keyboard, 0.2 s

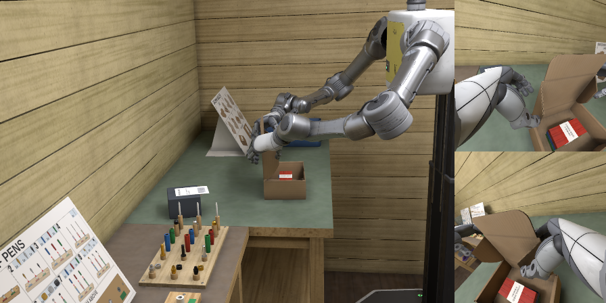R 129 543 2037, 6 57 -82, -100 3 -5, 41, tips 13 16 134, 25 73 136, 7 74 135, -11 74 131. L 114 545 1835, 12 74 66, 98 -1 -17, 55, tips 13 -15 134, 25 -86 135, 6 -86 135, -11 -87 131. Base. Camera 720, -1 27 96, 100 5 0

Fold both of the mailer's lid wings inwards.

R> a1 e3 x2 index 0 3 0 middle 0 -3 0 ring 0 -3 0 L> x1
